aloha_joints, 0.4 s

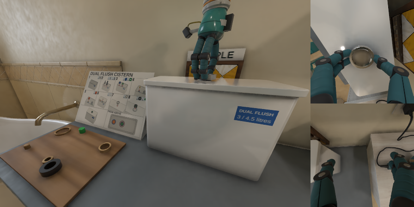R joints 149 82 -138 118 -96 50 -28, 515 -314 1109, 58 -8 -81, -5 -100 7, 126, tips 0 -75 145, 12 74 147, -12 74 146. L joints 110 31 -82 61 106 -90 -150, 549 23 1053, 1 -1 -100, 92 -38 1, 50, tips 0 34 145, 12 -33 146, -12 -34 146. Torso joints 480. Base. Head 23 20. Camera 194 36 1075, 87 37 -34, 39 -92 0
[1.925, 0.535, -1.440, 1.065, 1.844, -1.578, -2.610, 0.39, 0.000, 0.034, 0.145, 0.012, -0.033, 0.146, -0.012, -0.034, 0.146, 2.599, 1.431, -2.407, 2.053, -1.676, 0.880, -0.486, 1.00, 0.000, -0.075, 0.145, 0.012, 0.074, 0.147, -0.012, 0.074, 0.146, 0.480, 0.000, 0.000, 0.000, 0.400, 0.349]

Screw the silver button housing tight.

[1.915, 0.535, -1.421, 1.066, 1.828, -1.586, -2.764, 0.42, 0.000, 0.036, 0.145, 0.012, -0.035, 0.146, -0.012, -0.036, 0.146, 2.600, 1.431, -2.407, 2.053, -1.676, 0.881, -0.486, 1.00, 0.000, -0.075, 0.145, 0.012, 0.074, 0.147, -0.012, 0.074, 0.146, 0.480, 0.000, 0.000, 0.000, 0.400, 0.349]
